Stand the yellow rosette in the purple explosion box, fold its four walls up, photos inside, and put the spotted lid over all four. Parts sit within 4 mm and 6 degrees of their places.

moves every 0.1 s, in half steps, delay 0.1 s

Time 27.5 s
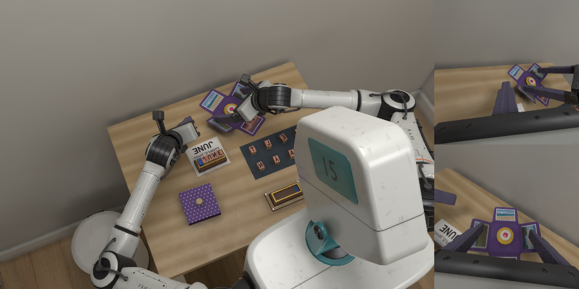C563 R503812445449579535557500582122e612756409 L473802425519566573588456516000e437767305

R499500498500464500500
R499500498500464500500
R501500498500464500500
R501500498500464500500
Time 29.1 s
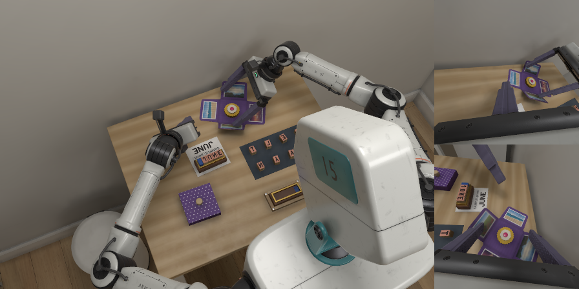C563 R503812443441579482471500596122e603755410 L473802426519566573588456516000e437767305

R500478500500500500490
R502454501500502500490
R508448500500514500460
R516460500501526498460
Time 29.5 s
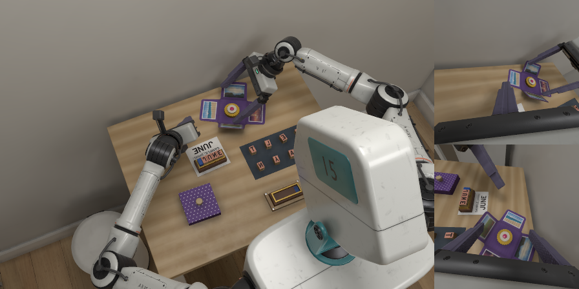C563 R504804443440579485475500597122e606751411 L473802425519566573588456516000e437767305

R523476500500534500460
R525492499498536499460
R525502499498536499460
R523502500500536500460
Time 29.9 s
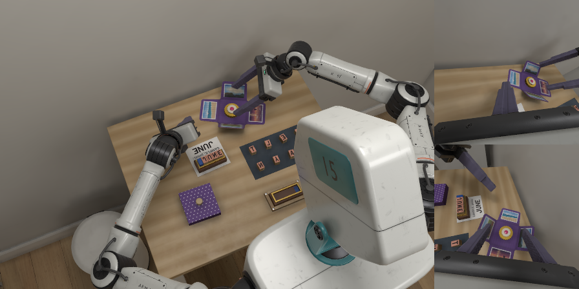C563 R509801443439579501501500600082e618749411 L473802426519566573588456516000e437767305

R525502501500536500460
R527502499498536499460
R527502499498536499474
R527504499498536499486
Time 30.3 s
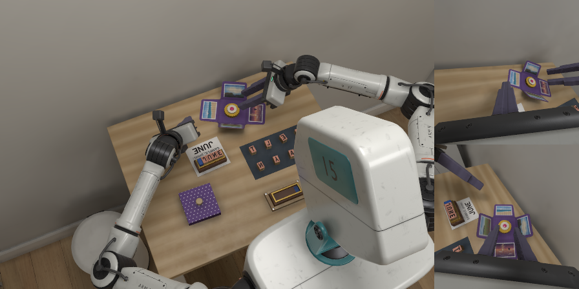C563 R515801443442579517528500596031e626748409 L473802425519566573588456516000e437767305

R527504499500538500500
R527502499500538500493
R527502499498536499500
R527502499498536499494
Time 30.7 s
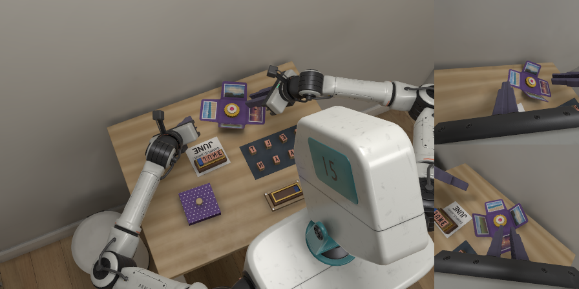C563 R521802443449579533554500584017e629749408 L473802425519566573588456516000e437767305

R529502500500538500500
R530502498500538500496 L499500502498502501500
R528504497500536500500 L501504513496504507500
R525506499498536499495 L504510524496508513500
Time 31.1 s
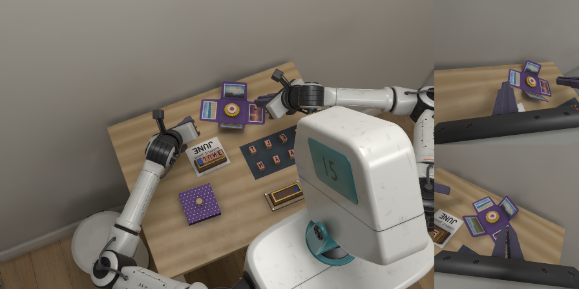C563 R527803443460579546575500566005e629751408 L473802427519567572590459516000e438767307

R525506501498538499500 L503514532495512519500
R523506500500538500500 L503516534494512521500
R519510499500536500500 L504514537495512524500
R517514499501536498500 L504516537494514523500
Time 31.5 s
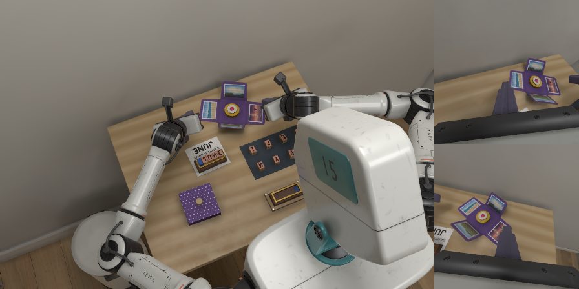C563 R532804443474580555591501543000e625754408 L473805434514573567596474508000e442764317

R516514500501536498500e463508506 L504516538494514523500
R514516502500536500500 L504518538494514523500
R514516502500538500500 L504520538494514523500
R513518499498536499500 L502520536494512521500
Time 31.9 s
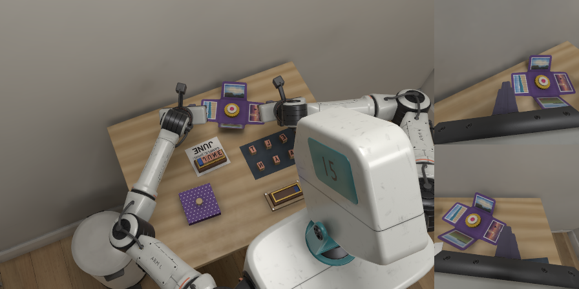C563 R535808443490580560599501516000e617757409 L474809443508578562600491498000e449760329

R511522499499536498500e458506503 L501524527497510518500
R511528499501532498500e462498504 L501524517499506512500
R504530499500520500500e479502500 L500526506
R502532501 L499524502
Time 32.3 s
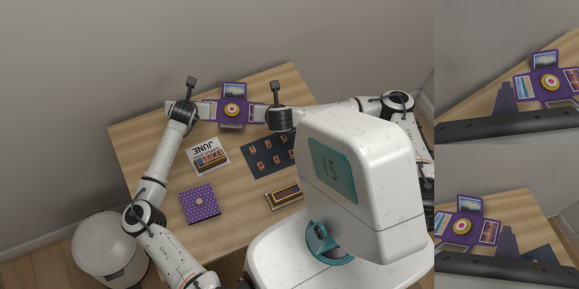C563 R537813443504580560600500493000e609758409 L474815447504580560600500493000e454760333

R500530500500500500500 L500522500500500500500
R500522500 L502518501
R500512500 L500510500
R500506500
